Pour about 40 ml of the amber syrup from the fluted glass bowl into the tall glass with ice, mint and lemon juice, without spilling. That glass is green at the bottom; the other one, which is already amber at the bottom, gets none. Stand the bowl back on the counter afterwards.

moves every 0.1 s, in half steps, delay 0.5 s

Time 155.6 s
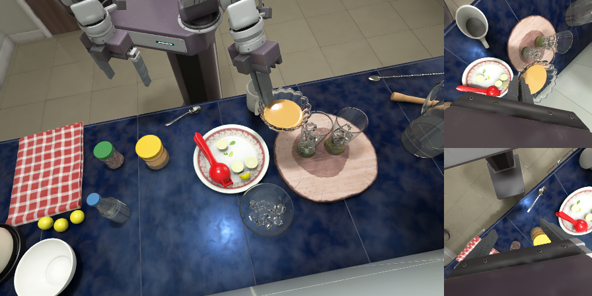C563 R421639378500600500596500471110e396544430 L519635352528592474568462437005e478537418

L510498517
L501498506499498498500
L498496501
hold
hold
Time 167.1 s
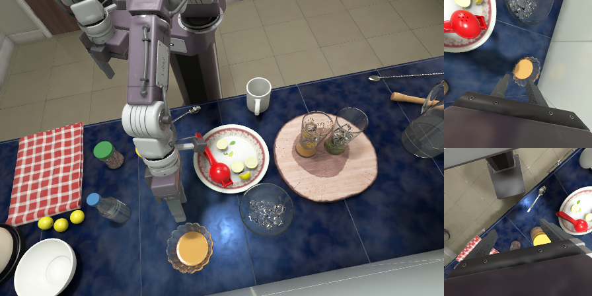C563 R420639378500600500596500471110e396544430 L462658287505593462513462408044e464572373

hold
hold
hold
hold
hold
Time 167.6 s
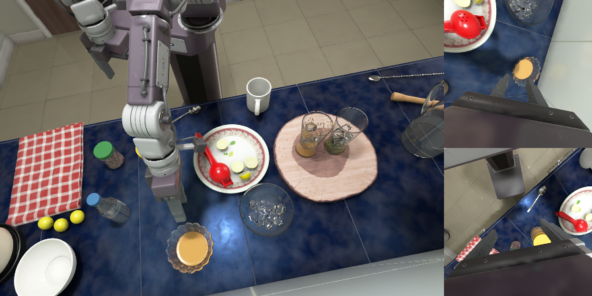C563 R420639378500600500596500471110e396544430 L462658287505593462513462408044e464572373

done
